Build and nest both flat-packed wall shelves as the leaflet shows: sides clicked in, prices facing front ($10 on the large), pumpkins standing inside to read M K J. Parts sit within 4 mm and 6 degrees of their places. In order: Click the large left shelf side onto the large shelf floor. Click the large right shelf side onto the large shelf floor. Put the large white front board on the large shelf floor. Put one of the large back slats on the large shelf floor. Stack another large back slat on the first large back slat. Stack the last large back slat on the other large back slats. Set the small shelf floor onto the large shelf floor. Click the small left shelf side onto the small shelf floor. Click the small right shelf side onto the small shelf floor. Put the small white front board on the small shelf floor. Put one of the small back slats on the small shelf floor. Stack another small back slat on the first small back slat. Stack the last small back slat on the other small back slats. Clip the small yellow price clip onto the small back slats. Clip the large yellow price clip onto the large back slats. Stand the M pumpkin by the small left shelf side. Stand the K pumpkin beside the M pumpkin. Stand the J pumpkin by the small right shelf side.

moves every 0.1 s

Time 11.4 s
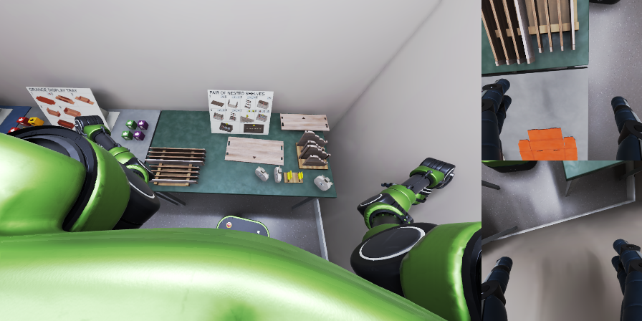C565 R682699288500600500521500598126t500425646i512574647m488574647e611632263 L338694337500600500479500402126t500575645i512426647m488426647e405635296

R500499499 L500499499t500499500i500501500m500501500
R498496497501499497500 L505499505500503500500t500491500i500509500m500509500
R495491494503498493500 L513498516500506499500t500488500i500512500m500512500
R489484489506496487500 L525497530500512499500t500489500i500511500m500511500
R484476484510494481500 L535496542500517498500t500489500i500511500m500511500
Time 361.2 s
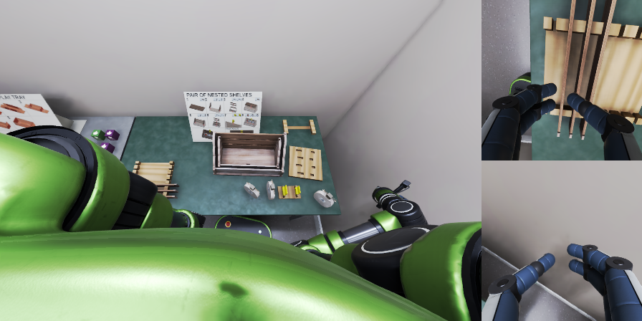C565 R658667285578561518549461422016t500483645i512516646m488516646e548655230 L373690294500600495499505600013t500516645i512485647m488485646e453655256

R500471500e501472500 L500470499e499472500
R500473500e500472500 L500473499e500472500
R500476500e499472499 L500476499e501472500
R500483499e497476499 L500483499e501476500
hold
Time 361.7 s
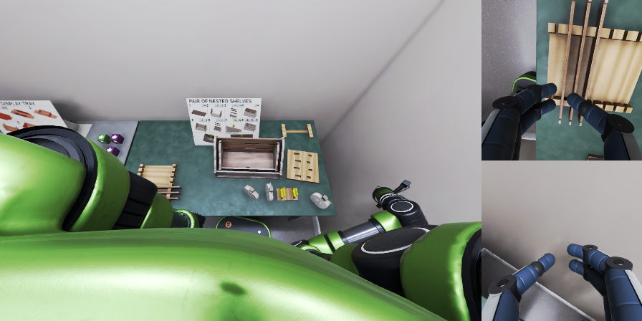C565 R658668285577561518549461422016t500483645i512516646m488516646e548655230 L373690294500600495499505600013t500516645i512485647m488485646e453655256

hold
hold
L500499500
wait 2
L500511499
L500525499
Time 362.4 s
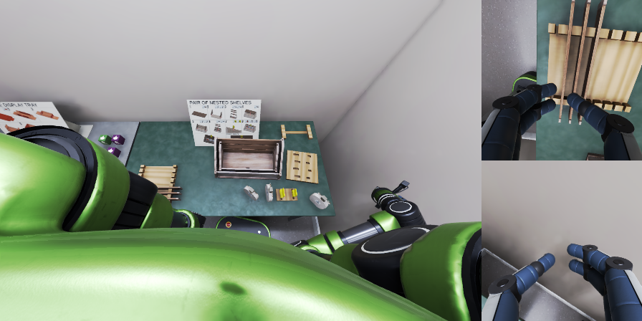C565 R658669285577561518549461422016t500483645i512516646m488516646e548655230 L373692295500600495499505600013t500516645i512485647m488485646e453655256

L500542499
L500552499
L500552499
L500545499
L500529499
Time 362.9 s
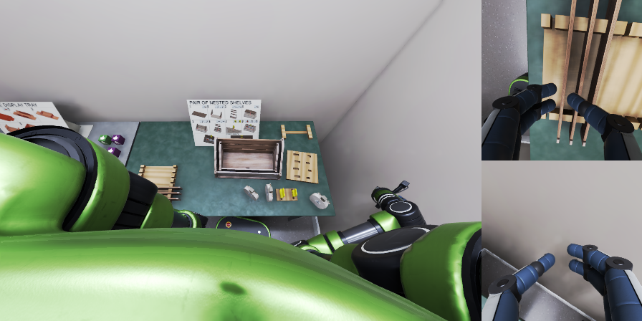C565 R658669285577561518549461422016t500483645i512516646m488516646e548655230 L373710294501600495499505600013t500516645i512485647m488485646e455655255

L500515499
hold
hold
hold
L500508500
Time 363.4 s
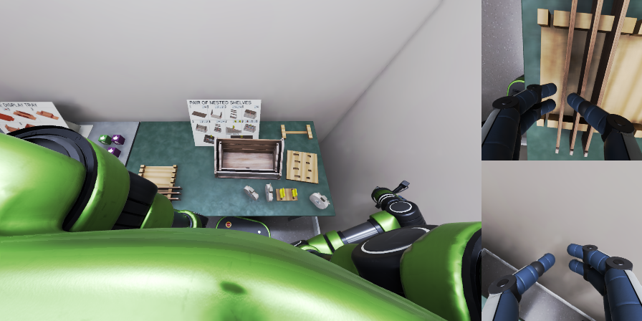C565 R658669285577561518549461422016t500483645i512516646m488516646e548655230 L373714294500600495499505600013t500516645i512485647m488485646e456655255

L500517501
L500523501501500500500
L500523501
L500522500
L500519500t500497501i500504500m500503501
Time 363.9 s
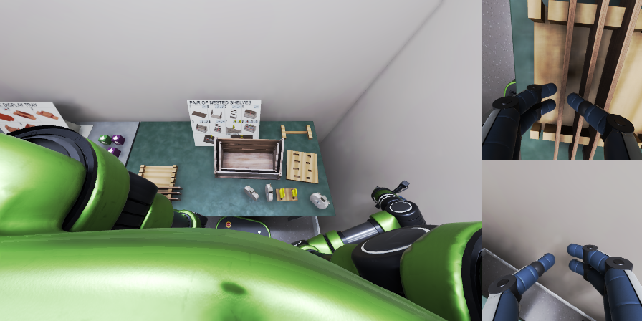C565 R658669285577561518549461422016t500483645i512516646m488516646e548655230 L373723295500600496499504600013t500516645i512485647m488485646e455655255

L500514500t500496501i500505500m500504501
Lt500496500i500505500m500505500
Lt500494500i500505500m500506500
Lt500494500i500505500m500506500
Lt500497499i500503499m500503499
Lt500489494i500509495m500509495
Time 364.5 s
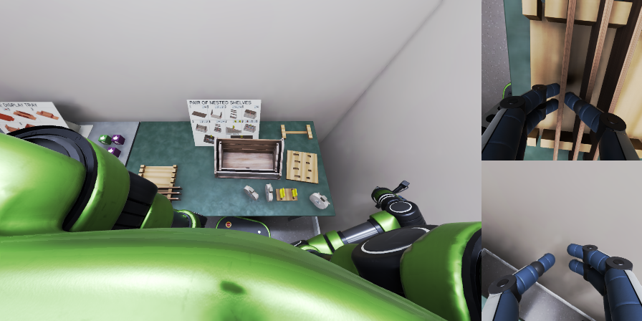C565 R658669285577561518549461422016t500483645i512516646m488516646e548655230 L373725295500600496499504600004t500511647i512490648m488490648e455655255

Lt500482489i500515492m500515492
Lt500480488i500516492m500517491
Lm500516492
Lt500482490
L500492500
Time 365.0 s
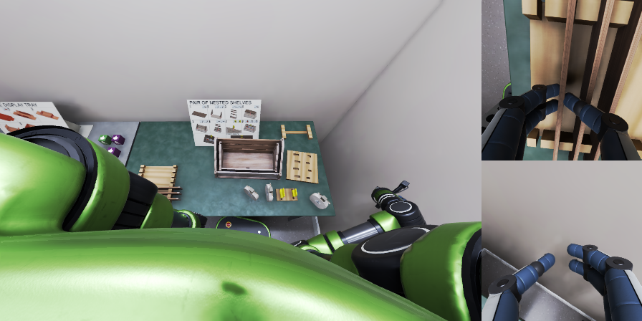C565 R658669285577561518549461422016t500483645i512516646m488516646e548655230 L373725295500600496499504600001t500509644i512491646m488491646e455655255

L500481500
L500465500
L500450500
L498441503500504502500
L495437508499510506500
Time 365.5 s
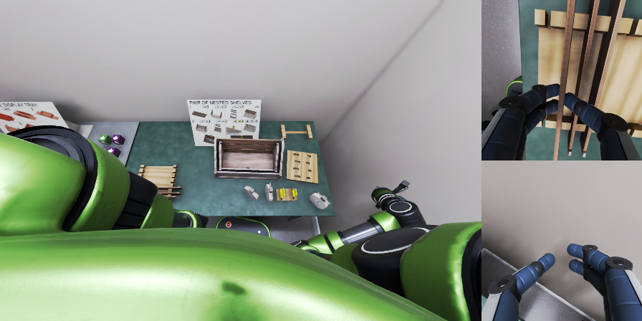C565 R658669285577561518549461422016t500483645i512516646m488516646e548655230 L373711295499600496500504600001t500509644i512491646m488491646e456655255

L491446517498518511500
L487462525496526517500
L484478532496533520500
L484487537496536522500
L485490541496538523500
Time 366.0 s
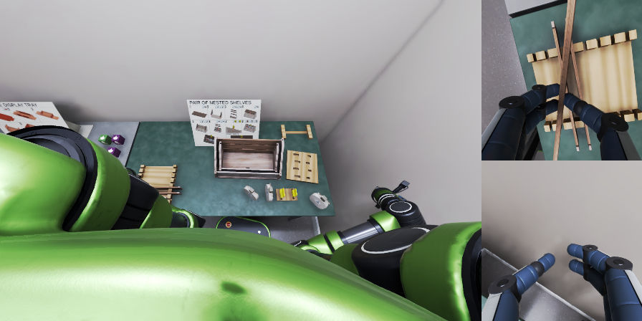C565 R658669285577561518549461422016t500483645i512516646m488516646e548655230 L367696305476597496533512594001t500509644i512491646m488491646e452655256

L488489544497538523500
L492487547497539523500
L496486549498539522500
L500485551498539522500
L504485553499539522500
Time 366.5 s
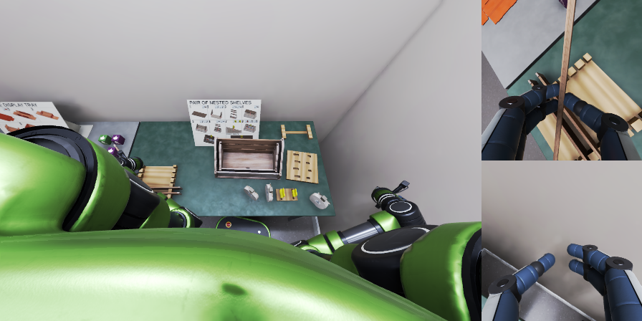C565 R658669285577561518549461422016t500483645i512516646m488516646e548655230 L363691325448584513569533564001t500509644i512491646m488491646e449656257

L509484554499539522500
L514484555499539522500
L518483555499540521500
L523483555499540521500
L527483554499540521500
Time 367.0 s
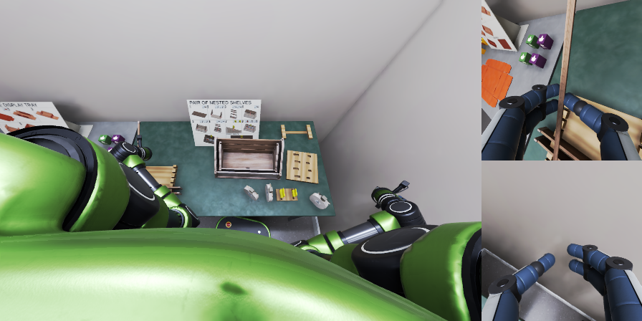C565 R658669285577561518549461422016t500483645i512516646m488516646e548655230 L368685348440567543579557521001t500509644i512491646m488491646e446655260

L532484552500540521500
L537484551500540520500
L542484549500540520500
L546484547500540520500
L550486544500540520500
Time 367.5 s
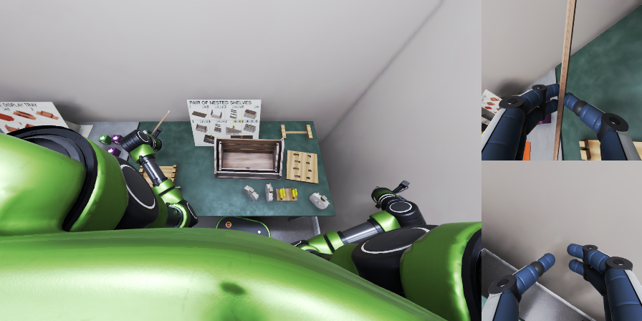C565 R658669285577561518549461422016t500483645i512516646m488516646e548655230 L384678370455552572559578481001t500509644i512491646m488491646e445655263

L553487541500539520500
L556488538500539520500
L559489534500540520500t500483492i500516492m500517492
L562491530500540519500
L563492526500540519500
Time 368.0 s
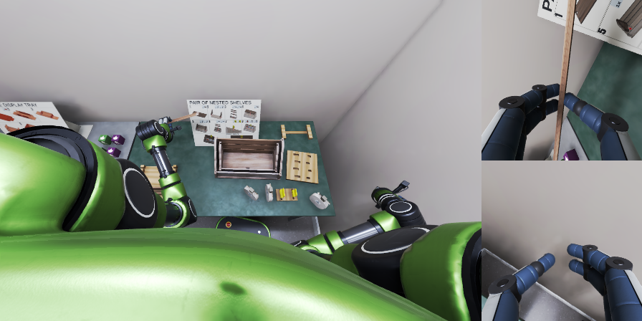C565 R658669285577561518549461422016t500483645i512516646m488516646e548655230 L407673386487544589517589458001t500510644i512491646m488491646e444655267

L564493522500540519500
L565494518501540519500
L566496514501540520500
L567497510501540520500
L566498506501540520500
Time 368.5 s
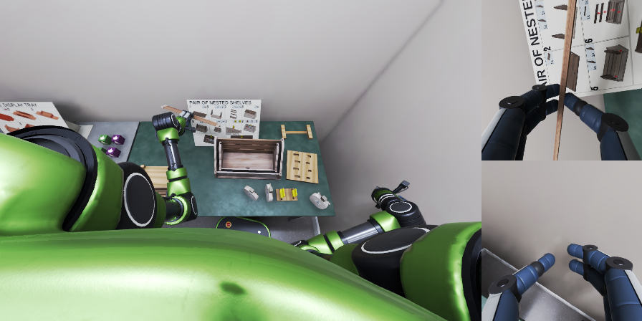C565 R658669285577561518549461422016t500483645i512516646m488516646e548655230 L434672393524545586469587462001t500510644i512491646m488491646e445654271

L565499502501540520500
L563500498501540519500
L562501494501540520500
L560502491501539520500
L558503488501539520500
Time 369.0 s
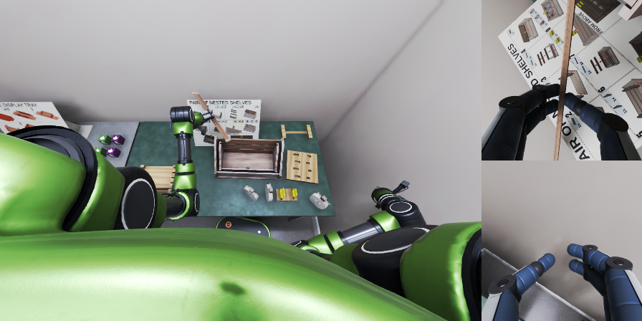C565 R658669285577561518549461422016t500483645i512516646m488516646e548655229 L461672393552556564433573491001t500510644i512491646m488491646e448654276

L556503486501539520500
L553503484501540521500
L550504482501540521500
L547504480501540521500
L544504479502539521500
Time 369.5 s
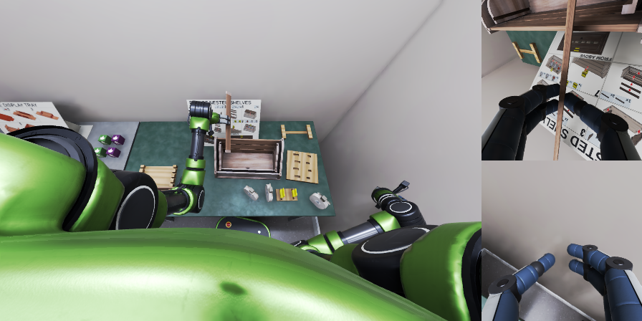C565 R658669285577561518549461422016t500483645i512516646m488516646e548655229 L482674386561572533421551534001t500510644i512491646m488491646e452652280

L542503478502539521500
L539503478502539521500
L536502478503539522500
L533501478503539522500
L531499478503539522500
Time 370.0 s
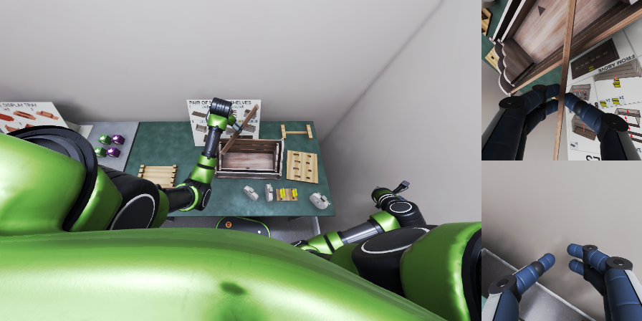C565 R658669285577561518549461422016t500483645i512516646m488516646e548655229 L498676377546589505439527574001t500510644i512491646m488491646e457651283

L529498480503538522500
L527496481504538522500
L525496481504538523500
L523499483504536522500
L520507485504532520500
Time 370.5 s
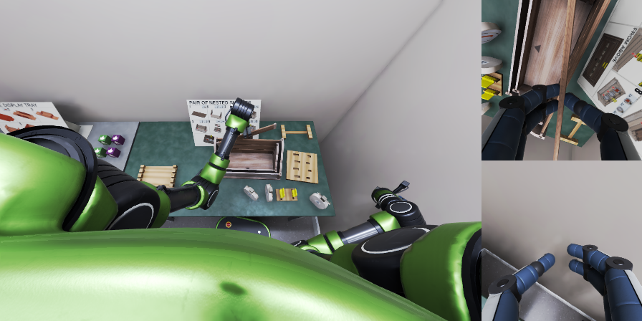C565 R658669285577561518549461422016t500483645i512516646m488516646e547655229 L508676369515599493480510598001t500510644i512491646m488491646e464650285

L515517488503525515500
L508527492
L503527496
L500519498
hold
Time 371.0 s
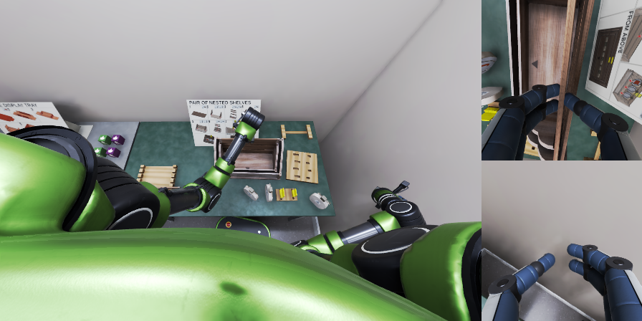C565 R658669285577561518549461422016t500483645i512516646m488516646e547655230 L512684366500600494501506600001t500510644i512491646m488491646e465650283

hold
R499499499 L499500499
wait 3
L498499499
L498499500
hold
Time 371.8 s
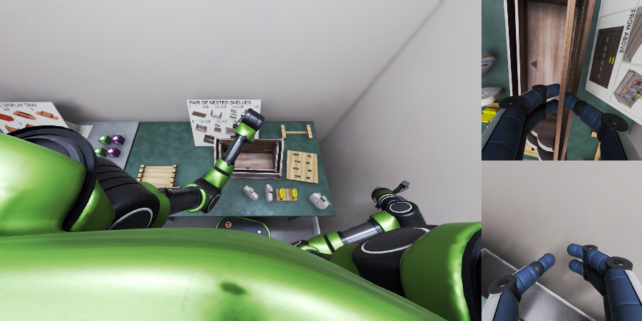C565 R658669285577561518549461422016t500483645i512516646m488516646e547655229 L512685366500600494501506600001t500510644i512491646m488491646e465650282

hold
L499499499
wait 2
L499502498497502500500
L498504498495503500500
L498504499
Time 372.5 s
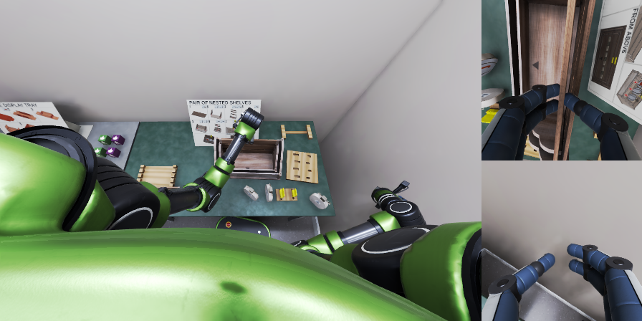C565 R658669285577561518549461422016t500483645i512516646m488516646e547655230 L511686366500600491503509600001t500510644i512491646m488491646e465650283

L499502499497501500500
hold
hold
hold
L499502499
L499506500
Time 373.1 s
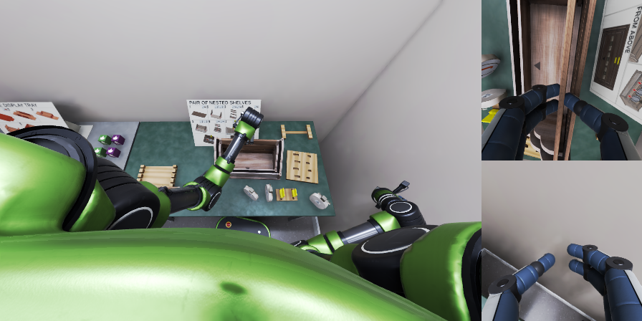C565 R658669285577561518549461422016t500483645i512516646m488516646e547655230 L511687366500599489503511599001t500510644i512491646m488491646e466650284

L499509500
L499509499
L499506499
hold
hold
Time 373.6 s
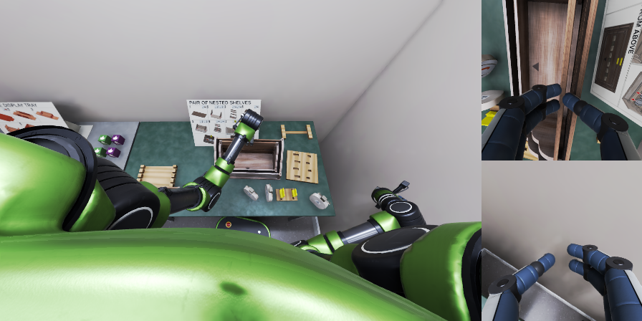C565 R658669285577561518549461422016t500483645i512516646m488516646e547655229 L511690366500599489503511599001t500510644i512491646m488491646e465650283

hold
L499500495506500500500
L499500491511500499500
L499500490511500499500
L499500493
L499502498t500483492i500516492m500517491
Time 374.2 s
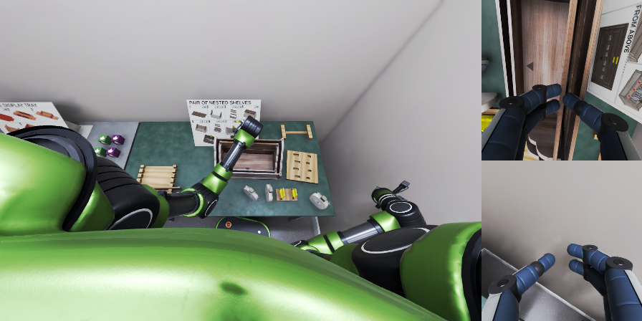C565 R658669285577561518549461422016t500483645i512516646m488516646e547655230 L511690364500600499503501600001t500510645i512492646m488492646e463652277

L499503501501500500500
L499503502
hold
hold
hold
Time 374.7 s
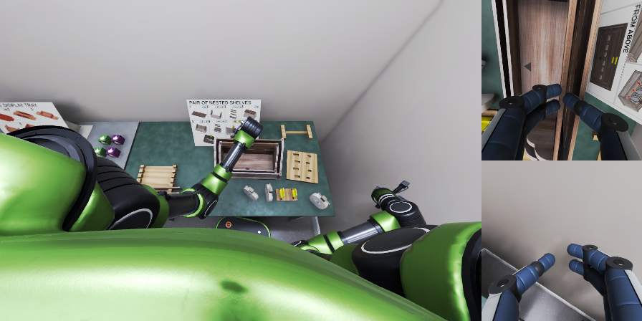C565 R658669285577561518549461422016t500483645i512516646m488516646e547655230 L511691365500600500503500600001t500510645i512492646m488492646e462652277

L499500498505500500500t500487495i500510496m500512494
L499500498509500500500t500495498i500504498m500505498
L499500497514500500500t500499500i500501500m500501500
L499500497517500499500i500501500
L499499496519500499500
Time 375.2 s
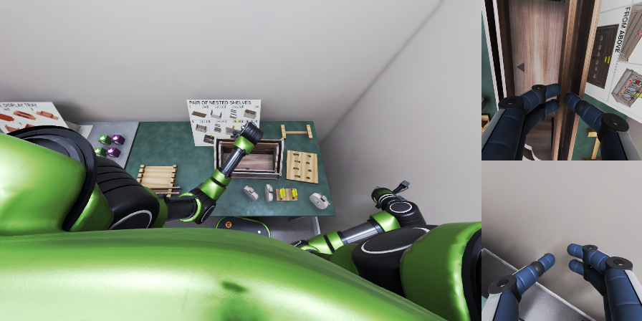C565 R658669285577561518549461422016t500483645i512516646m488516646e547655230 L511691364500599512503488599004t500512646i512490646m488490647e460654272

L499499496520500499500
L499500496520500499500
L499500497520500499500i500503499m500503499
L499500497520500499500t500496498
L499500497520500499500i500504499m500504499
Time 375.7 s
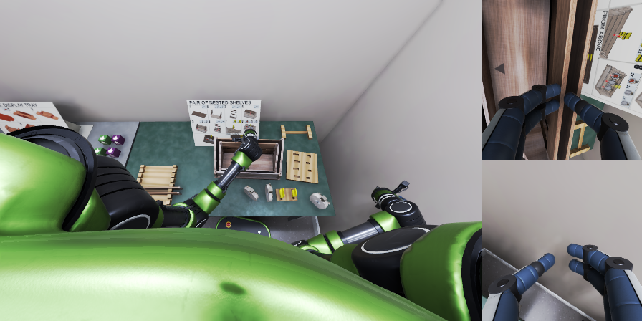C565 R658669285577561518549461422016t500483645i512516646m488516646e548655230 L511691364501592538503462592004t500511646i512490647m488490647e453655262

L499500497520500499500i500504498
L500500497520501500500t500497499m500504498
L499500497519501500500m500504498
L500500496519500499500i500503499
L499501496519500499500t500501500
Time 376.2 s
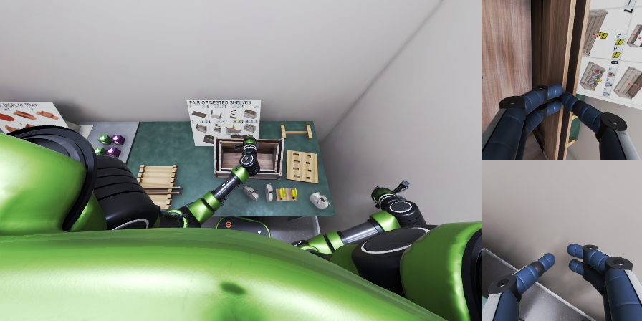C565 R658669285577561518549461422016t500483645i512516646m488516646e548655230 L511691364502579562503438579000t500507644i512493645m488493646e447655256

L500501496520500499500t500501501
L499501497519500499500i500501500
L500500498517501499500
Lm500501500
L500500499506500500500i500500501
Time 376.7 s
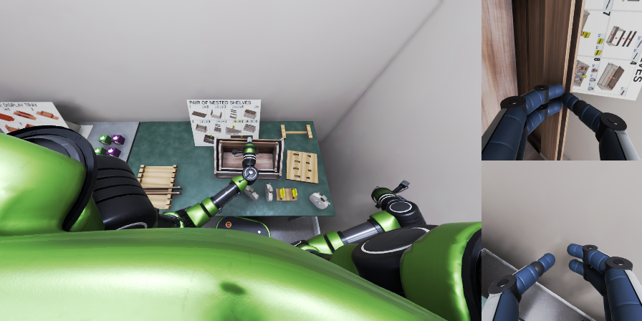C565 R658669285577561518549461422016t500483645i512516646m488516646e548655230 L511691363503562578502421562000t500509645i512494645m488494645e444655254

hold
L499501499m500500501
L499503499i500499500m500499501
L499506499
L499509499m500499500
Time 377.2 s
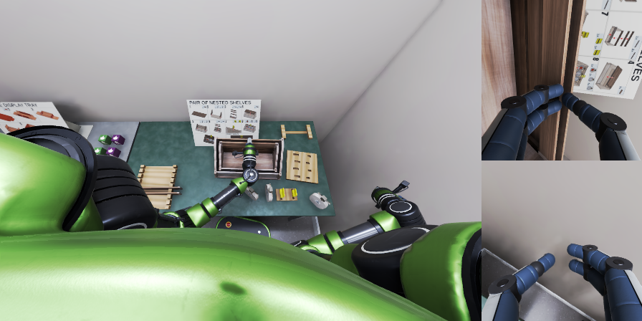C565 R658669285577561518549461422016t500483645i512516646m488516646e548655230 L511692363503560580502420560000t500509645i512493646m488493646e444655254

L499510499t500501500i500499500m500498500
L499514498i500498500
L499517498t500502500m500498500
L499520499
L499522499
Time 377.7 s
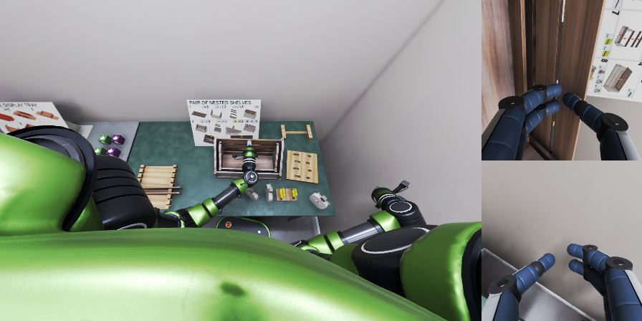C565 R658669285577561518549461422016t500483645i512516646m488516646e548655230 L511698363503560580502420560002t500510645i512491646m488491646e445655255

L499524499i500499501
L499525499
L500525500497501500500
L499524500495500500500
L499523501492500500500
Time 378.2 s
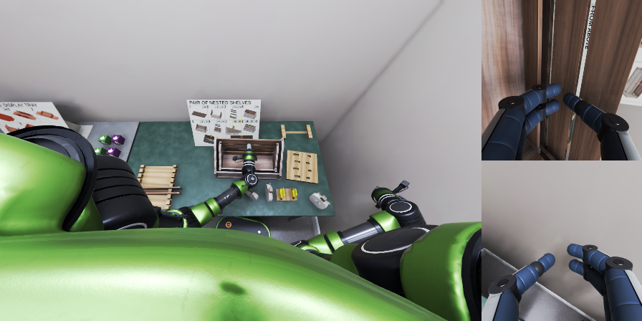C565 R658669285577561518549461422016t500483645i512516646m488516646e548655230 L511708363503562578502422562003t500511645i512490647m488491646e448656257

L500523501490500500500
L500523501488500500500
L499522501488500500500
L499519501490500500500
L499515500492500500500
